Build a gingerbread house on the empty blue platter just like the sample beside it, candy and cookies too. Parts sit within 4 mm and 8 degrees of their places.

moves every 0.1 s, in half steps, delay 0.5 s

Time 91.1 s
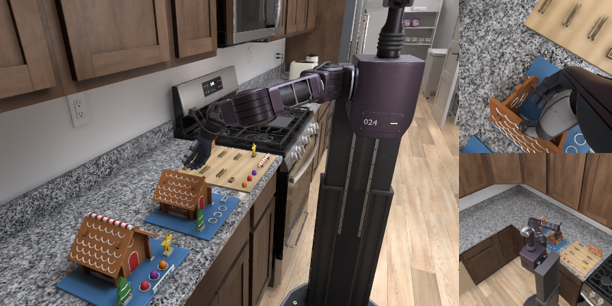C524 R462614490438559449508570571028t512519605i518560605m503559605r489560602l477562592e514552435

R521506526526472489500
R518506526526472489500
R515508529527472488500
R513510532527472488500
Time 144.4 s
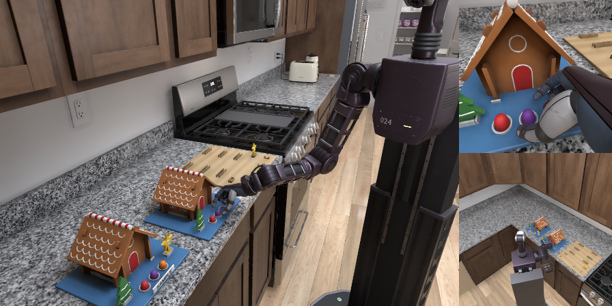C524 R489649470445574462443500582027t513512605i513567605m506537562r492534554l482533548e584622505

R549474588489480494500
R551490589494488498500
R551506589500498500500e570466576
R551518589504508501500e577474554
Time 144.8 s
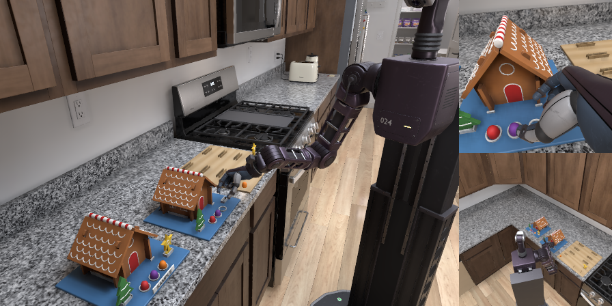C524 R495636477451574453436506576027t513512605i513567605m505537562r492534555l482533549e585622515

R547530583509518504500e584488521
R544540578513526510500e586502493
R536540562514526511500
R527536543514522508500
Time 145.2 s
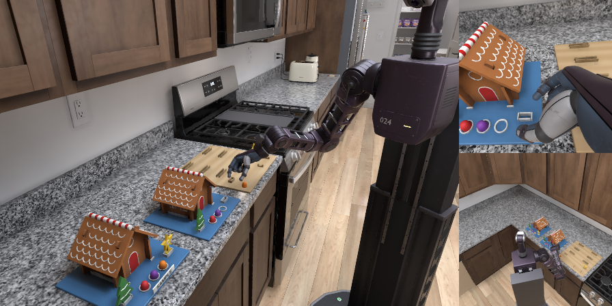C524 R505632495461572443427513567027t513512605i513567605m505537562r492534555l482533550e594615537

R514522521509514504500
hold
hold
hold
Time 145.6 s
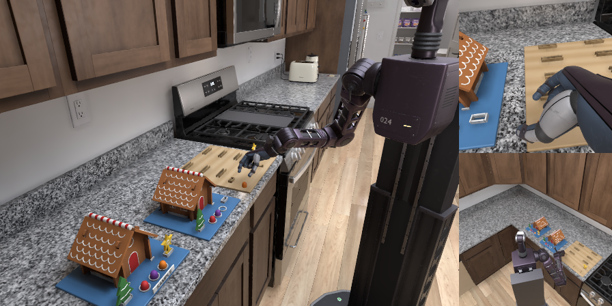C524 R514638513451574454436505577027t513512605i513567605m505537562r492534555l482533550e611612543

R500500497
hold
hold
R498500496
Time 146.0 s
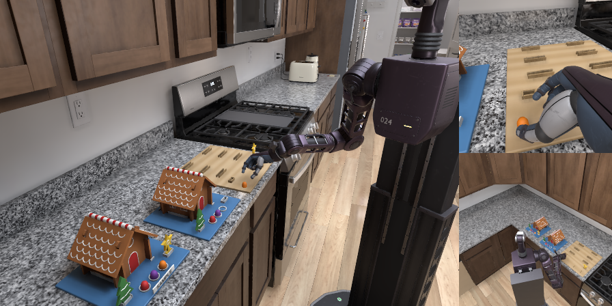C524 R517642518445574462442499582027t513512605i513567605m505537562r492534555l482533550e618614538

hold
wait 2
R493522492t500505500i500495500
R486544489
R484546488t500505500
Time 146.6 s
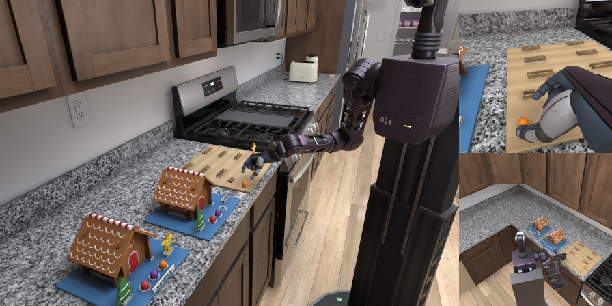C524 R516642518445574462442499582027t513512605i513567605m505537562r492534555l482533550e618614538

R490534490t500505500i500495500
R495520494t500504500
Rt499505500i499495500
Rt499505500i499495500
Rt500505500i500495500
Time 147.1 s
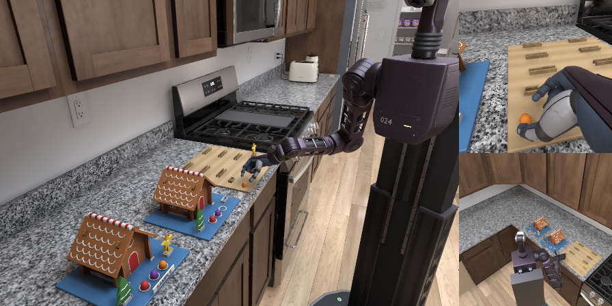C524 R515647517445574462442499582022t513516605i513563605m505537562r492534555l482533550e617616535

Rt500505500i500494500
Rt500505500i500494500
Rt500502499i500497499
Rt501507498i501494498m500500499r500500499
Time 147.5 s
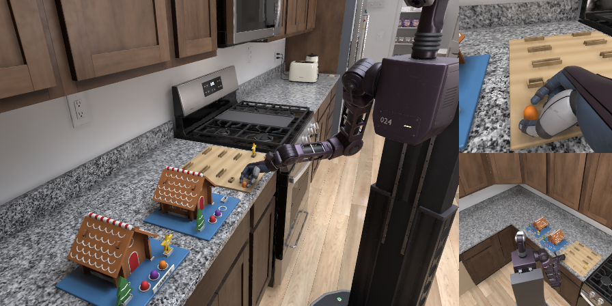C524 R513652516445574462442499582014t513521605i513558605m505537562r492534555l482533550e616617532

Rt501511496i502490496m500500497r500500497l501500498
R501498498t501513496i502489496
R501488498t501513496i502488496m500500497
R501478498m500500497r500500498l501500498
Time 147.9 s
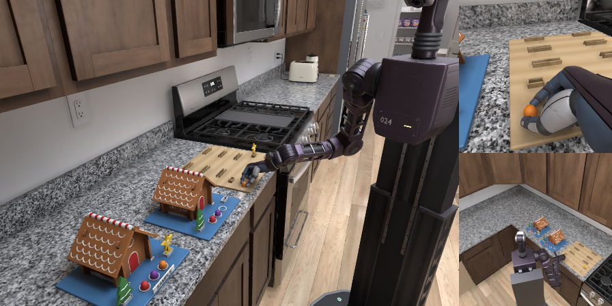C524 R513651516445574462442499582007t512525605i513553606m505537562r492534555l482533550e616617532

R500466497r500500498e494492518
R500460497m500500497r500500498l500500498
R500472497
Rm500500498r500500498l500500498
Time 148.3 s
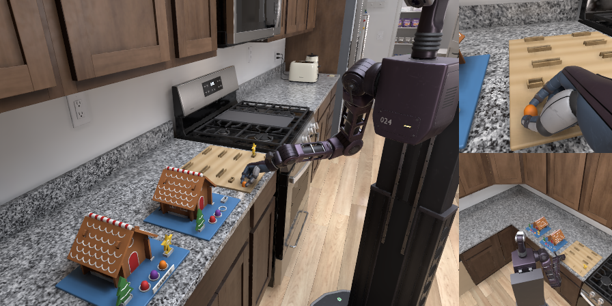C524 R513651516445574462442499582006t513526604i513552605m506537560r492534553l482533548e616617533

Rm500500498r500500498
hold
Rm500500498r500501499l500501499
R497498480495498504500
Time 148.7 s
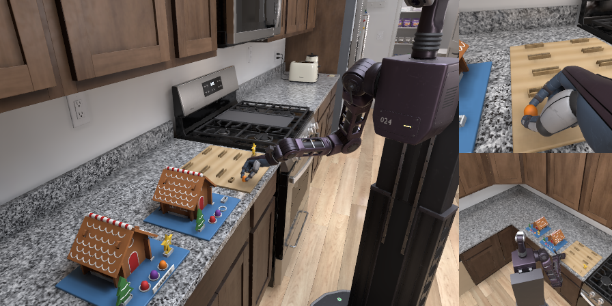C524 R513644516445574462442499582006t513526604i513552605m506537556r492533551l482533546e615616535

R494496448486498512500
R485498421484496515500e493520460
R476506409486496515500m500501499r499501499l500501499e475520463
R465512411493498510500e455518471
R457516415e444520458
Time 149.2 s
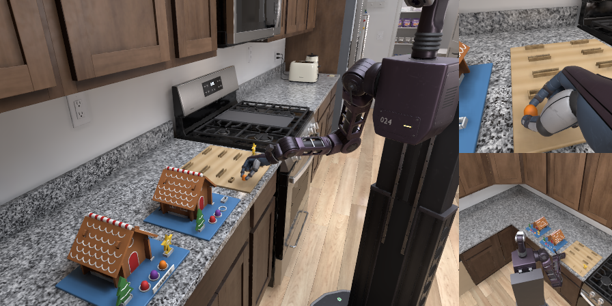C524 R513644515445574461442500582006t513526604i513552605m506537554r492534548l482534544e615616536

R450514417502500497500e434520442
R445512418507502490500r500501499e426516429
R444512428512504487500e419508438
R448514443516504485500e420500450
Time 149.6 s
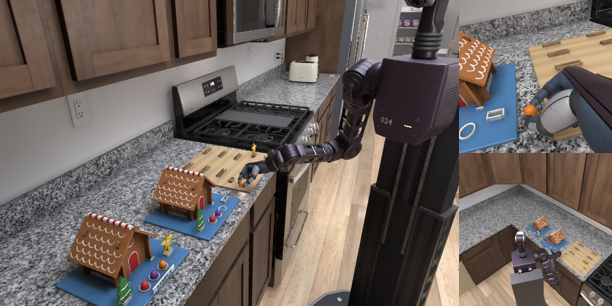C524 R509644500439564453440502580006t513526604i513552605m506538553r492535548l482535543e613620529

R463512467514502488500
R484504485
R498500496
hold
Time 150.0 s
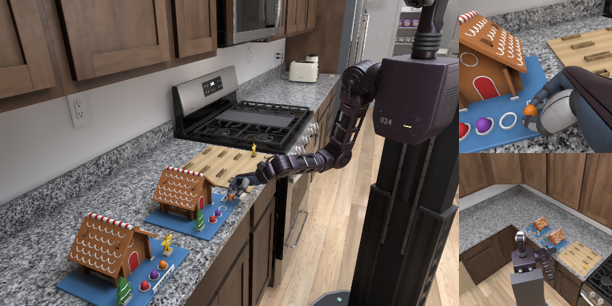C524 R499647483441567455441502581006t513526604i513552605m506538552r491535547l482535543e601624517

hold
hold
hold
hold
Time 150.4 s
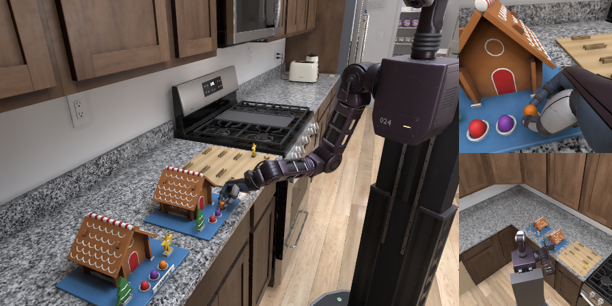C524 R492649477445574462442499582006t513526604i513552605m506538552r491536547l482535543e589623509

R502500501
hold
R503500500
hold
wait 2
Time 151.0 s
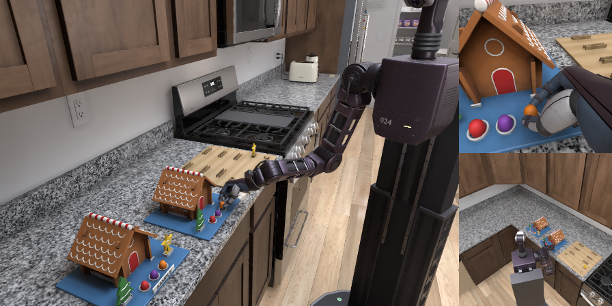C524 R492649477445574462442499582006t513526604i513552605m506538552r491536547l482535543e589623509

R502500497
R502504497
R501506498
R503508500
R503508500
R501508498t502512497
hold
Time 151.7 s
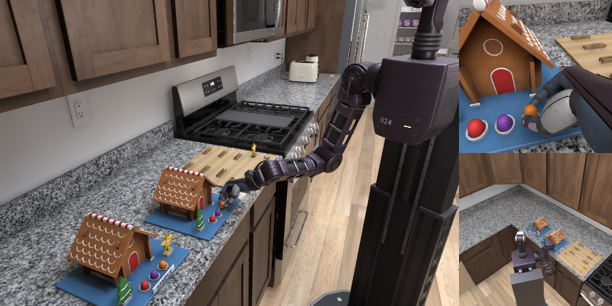C524 R492650478445574462442499582006t513526604i513552605m506538552r491536547l482535543e589623509

R501502498
hold
hold
hold
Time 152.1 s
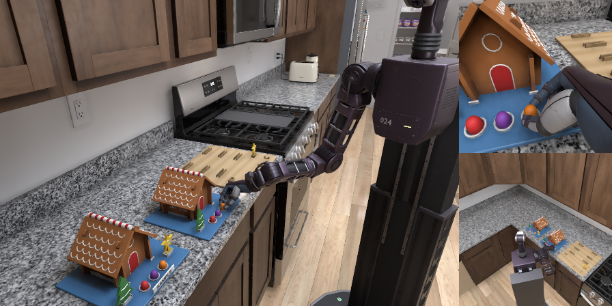C524 R493651478445574462442499582006t513526604i513552605m506538552r491536547l482535543e589624509

Rt501506498i501494498
Rt499500500i500499500
Rt500498500i500502500
Rt500496500i500504500
Rt500493500i500507500m500499502r500500501l500500501
Rm500499505r500499505l501498502
Rt500497500i500503500r500499504l500498504
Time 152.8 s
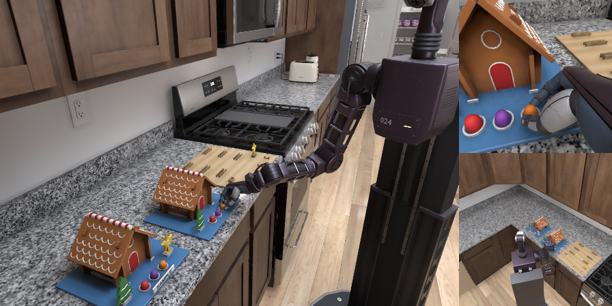C524 R493652477445574462442499582006t513526605i513552605m506538552r491536547l482535543e590624509

Rm500500505l500499503
R503492500m499500505r500498503l500500502
R506480502r500498503l500501503
R511466506m500500503
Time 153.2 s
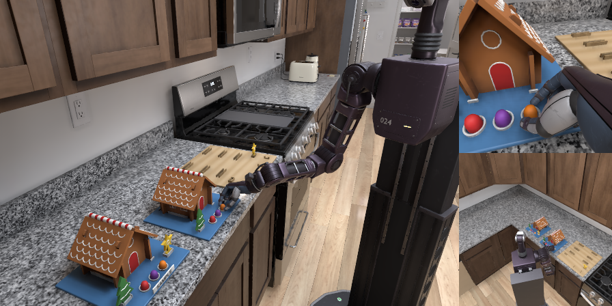C524 R493652477445574462442499582013t513522605i513557605m506538553r491536547l482535543e590624509

R516452509r500500502l500500501
R515444529497500498500l500500501e502494537
R513440565489496492500r500501502l501499501
R510446596484492488500r500501501
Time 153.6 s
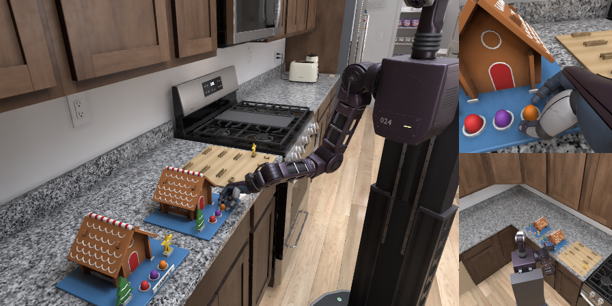C524 R493652478445574462442500582017t513519605i513560605m506537559r492534551l482533546e590624509

R511456611483492489500
R514466614484492491500
R517470613484492491500e523450605
R518474612486492492500
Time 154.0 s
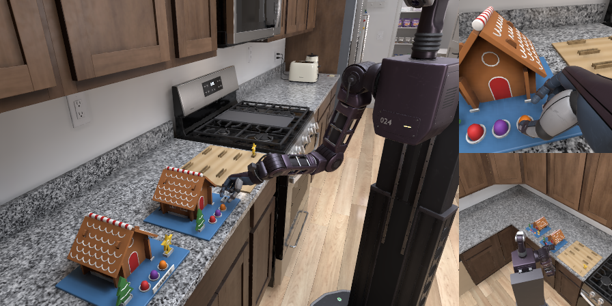C524 R495643480445574461442501582017t513519605i513560605m505537562r492533554l481534549e591623513

R520478613489490494500
R524482614492490494500
R527484613494490495500
R528486612494490498500
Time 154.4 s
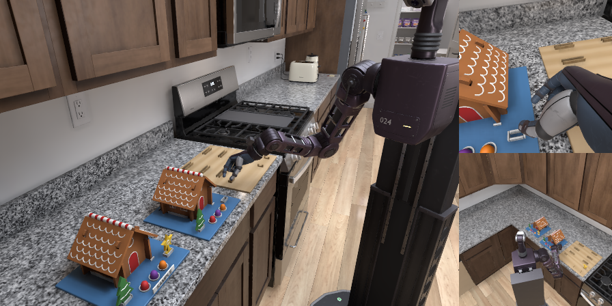C524 R498634502453573450439514578017t513519605i513560605m506537562r492534555l482533550e593617532

R531490611496488499500
R535494609497488500500
R536496608500488503500
R541498609504488505500
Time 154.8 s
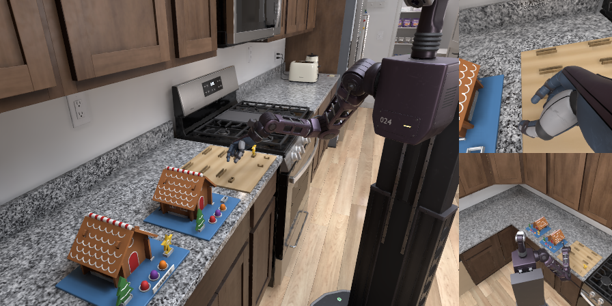C524 R502629525461571441435524572017t513519605i513560605m506537562r492534555l482533550e600606551

R543502605505486506500
R547506603507484508500
R551510602510482510500
R556518598515480514500
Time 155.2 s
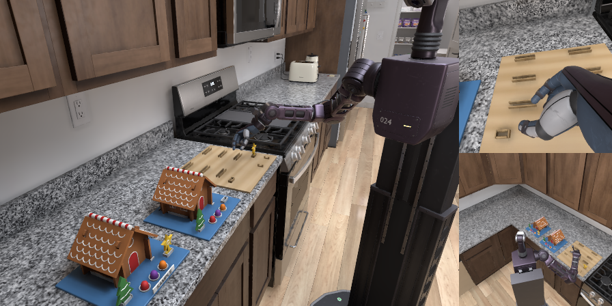C524 R508627549467569436429527565017t513519605i513560605m506537562r492534555l482533550e608594562

R558528592517478518500
R553536573518478519500
R540546543517478518500
R522540517513484512500
